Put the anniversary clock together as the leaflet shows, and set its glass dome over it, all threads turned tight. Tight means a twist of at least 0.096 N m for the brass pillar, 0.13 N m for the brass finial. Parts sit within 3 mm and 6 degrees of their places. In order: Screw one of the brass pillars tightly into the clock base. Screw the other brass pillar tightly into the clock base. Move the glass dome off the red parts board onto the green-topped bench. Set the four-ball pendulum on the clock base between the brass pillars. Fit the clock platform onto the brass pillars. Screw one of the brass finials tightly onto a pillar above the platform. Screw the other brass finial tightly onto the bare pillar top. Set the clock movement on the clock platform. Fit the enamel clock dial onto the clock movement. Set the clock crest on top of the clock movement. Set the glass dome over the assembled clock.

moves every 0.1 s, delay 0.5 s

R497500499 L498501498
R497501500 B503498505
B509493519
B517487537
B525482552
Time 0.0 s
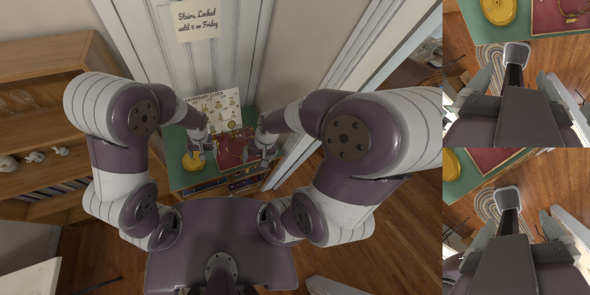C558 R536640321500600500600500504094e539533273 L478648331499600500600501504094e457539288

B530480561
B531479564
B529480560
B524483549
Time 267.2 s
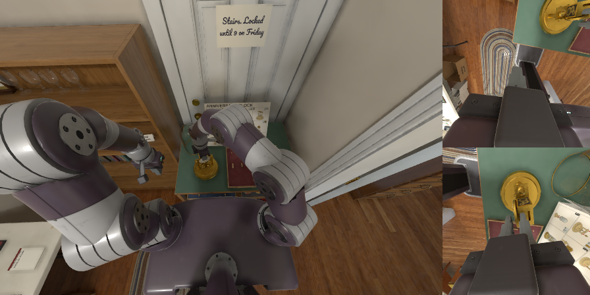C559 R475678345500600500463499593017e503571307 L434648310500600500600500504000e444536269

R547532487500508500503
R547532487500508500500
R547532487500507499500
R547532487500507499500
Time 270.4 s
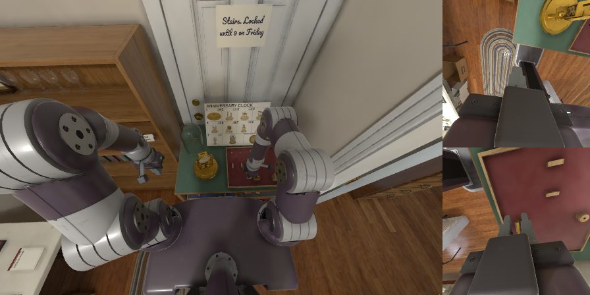C559 R540709331499600500496500600023e539582319 L434648310500600500600500504000e444536269

R498506497
hold
R498501496500501499500
hold
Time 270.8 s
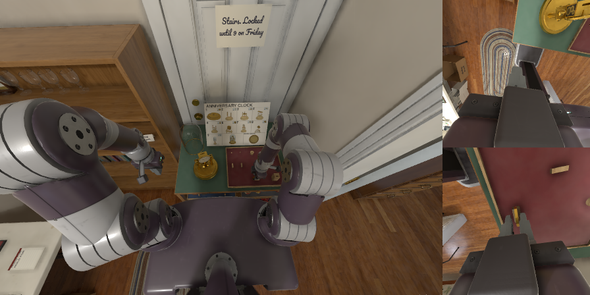C558 R552715332500600500496500600018e548589317 L433648310500600500600500503000e443536269

hold
R498501497500500500482
hold
R498501496500500499500
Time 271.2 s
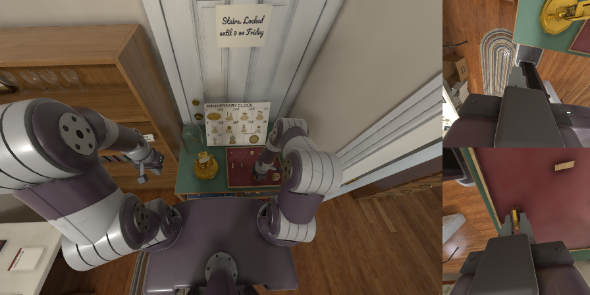C559 R552716332500600500496500600018e548590316 L433648310500600500600500504000e444536269

hold
L497501498
hold
R498501497
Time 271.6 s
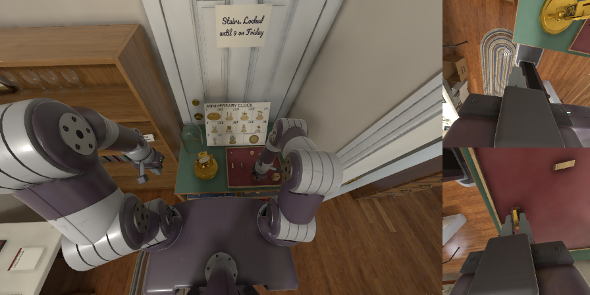C558 R552716332500600500497500600005e548590317 L433648310500600500600500504000e444536269

hold
hold
hold
hold
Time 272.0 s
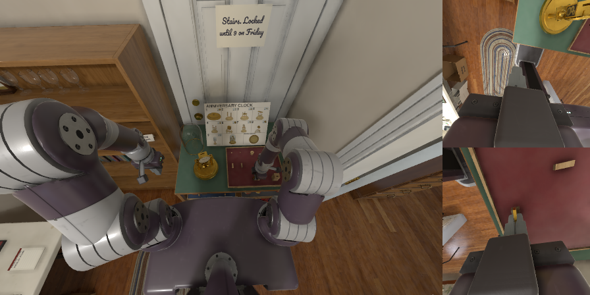C559 R552716332500600500497500600005e548590316 L433648310500600500600500504000e444536269

R498502496
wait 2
R498494496
R497484496
R491472498500499499500e504474512 Le503501501
R481465499500498499500e496467511 Le504501501
R466466503500497499500e483470505
R454471505500496500500e476477503 Le503500502
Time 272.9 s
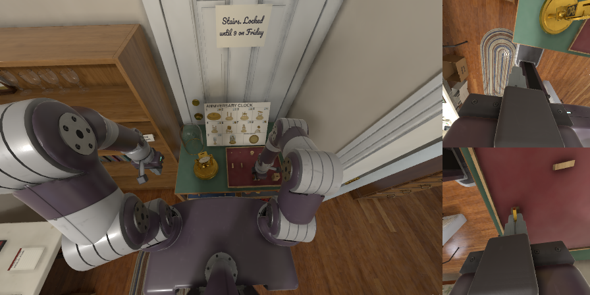C559 R552715331500600500497500600005e548589316 L433648310500600500600500504000e444536269

R448474505500495500500e473480503 Le503501501
R446475506499498500500e474484498
R447475507499499501500e477487494
R447475506499497501500e480486494 Le503500501
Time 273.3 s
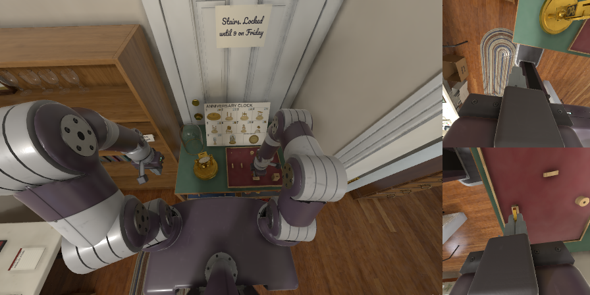C559 R545702333502600501494499600005e541577314 L433648310500600500600500504000e443536269

R447474506500495501500
R446474507500495501500
R446474508499495501500
R446475507499495500500
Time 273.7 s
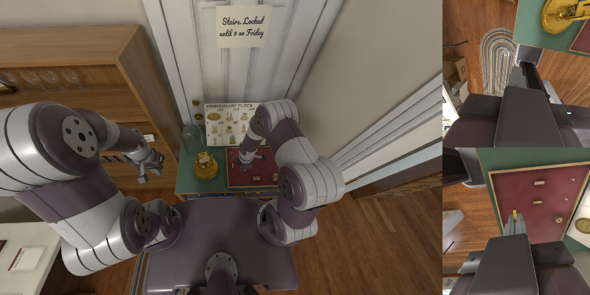C559 R524690336502600501486499599005e528568310 L433648310500600499600500504000e444536268

R446475508500495501500
R447475508500495501500
R447474508500495501500
R446474507500495500500
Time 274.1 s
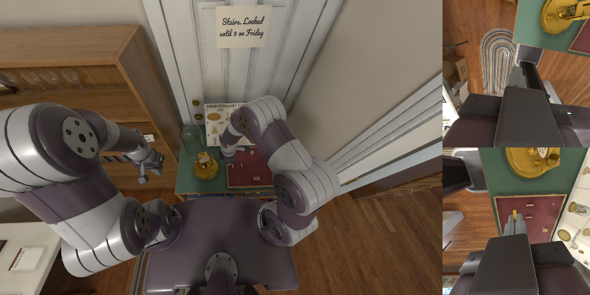C558 R502679339502600501479499598005e517563305 L434648310500600500600500504000e444537269

R445478508500494500500
R447485508500494501500
R458506506500496501500
R471525503500498501500
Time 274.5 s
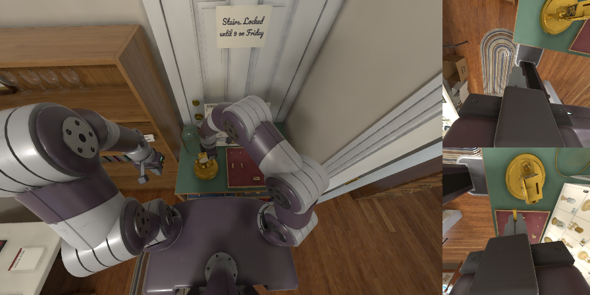C559 R481668342502600501472499596005e508562302 L434648310500600500600500504000e444537268

R485529502
R494521500
R499512499
hold
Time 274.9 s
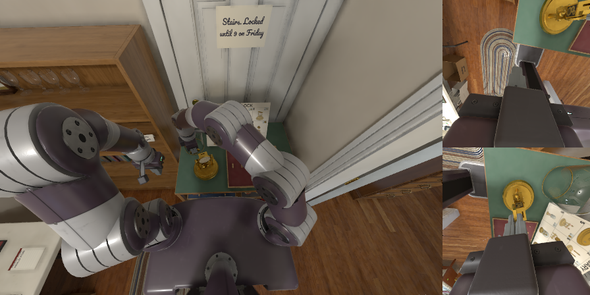C558 R462661344502600501465500594005e501565302 L434648310500600500600500504000e444537268

hold
hold
hold
hold
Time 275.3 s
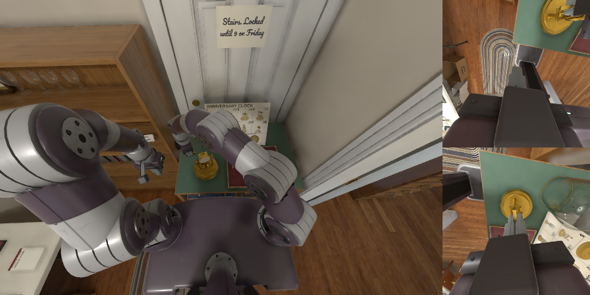C559 R457671345501600501464500593005e495574305 L434648310500600500600500503000e445537268

R498501499
hold
hold
hold
hold
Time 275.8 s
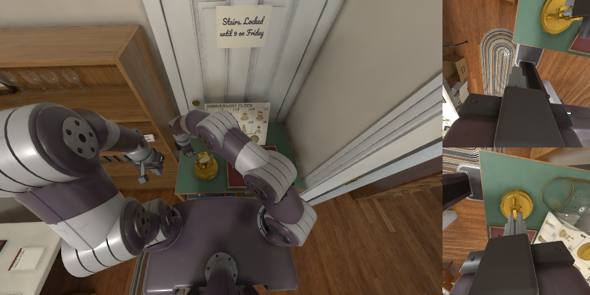C559 R457671345501600501464499593005e495574305 L434648310500600500600500504000e444537268

R498501500
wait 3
R504501501500499500500
R510501503
R517501506
R521501508
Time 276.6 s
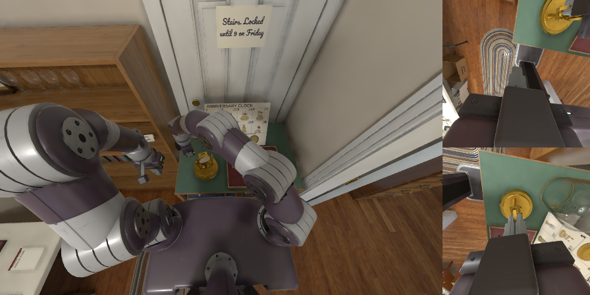C559 R457671345501600501464499593005e494575305 L434648310500600500600500504000e444537268

R523502508
R522502507500499500500
R515503505
R508506503
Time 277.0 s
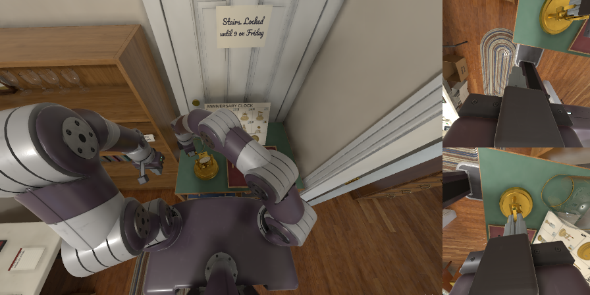C559 R460672346501600501463499593005e496574306 L434648310500600500600500504000e445537268

R503505501
hold
R499501499
hold
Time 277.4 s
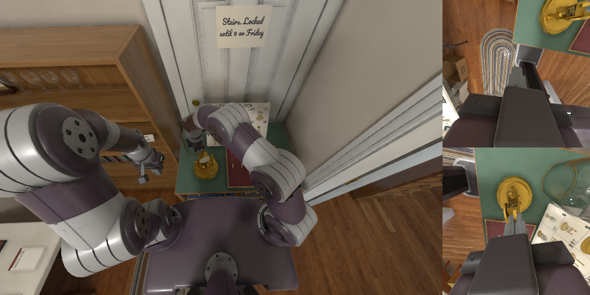C559 R470672350500600501462499593005e501571308 L434648310500600500600500503000e444537268

hold
hold
hold
R498502499
R498504499
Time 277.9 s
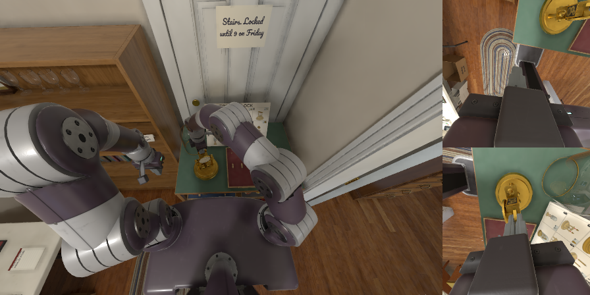C559 R471673351500600501462499593005e502572309 L434648310500600500600500504000e444537268

R499506499499500500500
R499506499
R499506499
R499507498
R499506498
R499506498
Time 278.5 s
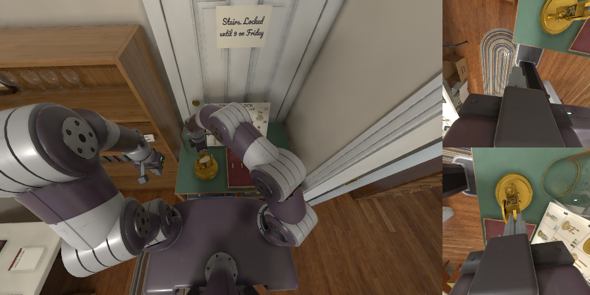C559 R471674351500600501462500593005e502572309 L434648310500600500600500504000e444537268

R499506498
R499506499
R499507498
R498501499500500500500
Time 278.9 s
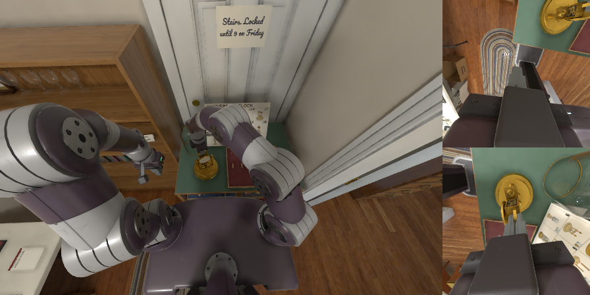C559 R471677351500600500463500593005e502574310 L434648310500600500600500504000e444537268

R499501499 L497501499
hold
hold
hold
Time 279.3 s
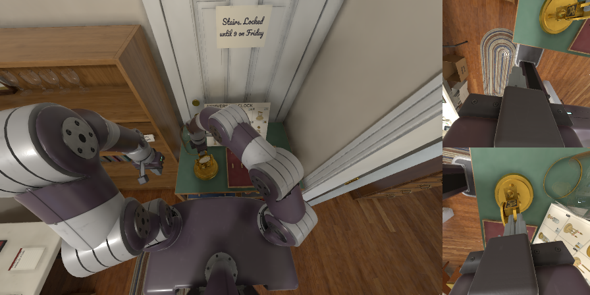C558 R471678351500600500463500593005e501575311 L434648310500600500600500504000e444537268

hold
R499501499500500499512
R499501498
hold
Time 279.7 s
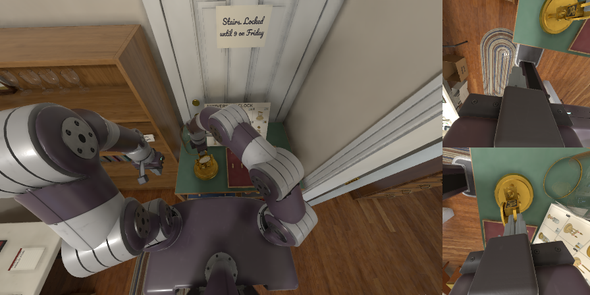C559 R471678351500600500463500593005e502574310 L434648310500600500600500504000e444537268

hold
hold
hold
R499492500 L500503506500496500500
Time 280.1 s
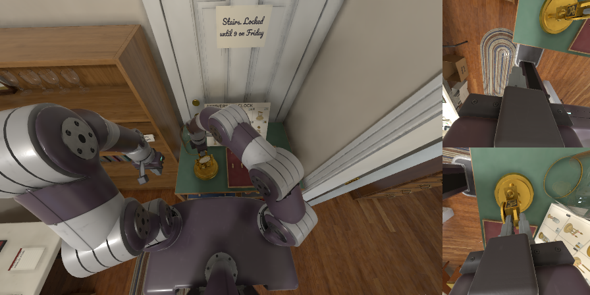C559 R472678351500600500463500593017e502575310 L434648310500600500600500504000e444537268

R500484502500500500497 L503505516501491499500e500501519
R507476509501502500500e509492503 L508507527501485498500e500502530
R515474518502505499497e520486505 L511509537502479498500e502501521
R525481530503507499500e515492506 L514510546503474498500e505511539
R533491538503509498500e524500519 L515511551503472498500e505505528
R536497543504510498500e516503515 L516512554503471498500e509515545
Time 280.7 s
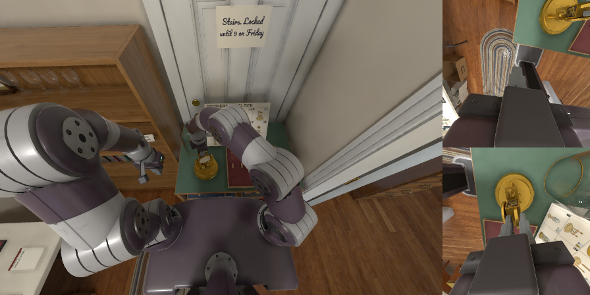C558 R472675351500600500463500593016e502572310 L434649312500600500600500508000e444537272

R537500542504510498496 L516512553503471498500
R536498543504510498500 L515511553504471498500
R536500541504510498495 L515512552504471498500
R534499537504509497500 L515511552504471499500
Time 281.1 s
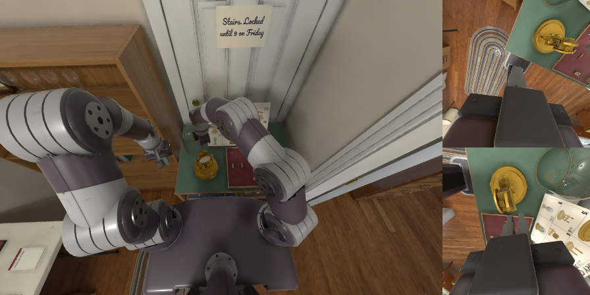C558 R480667361501600504470497595011e509569313 L440652329501600502592498539000e444542286

R529499533504508497500 L515510552504470500500
R521499525503506498500 L515511552504470500500
R514500515502504499500 L515511551504471500500
R506500506502502499500 L513510547504474500500
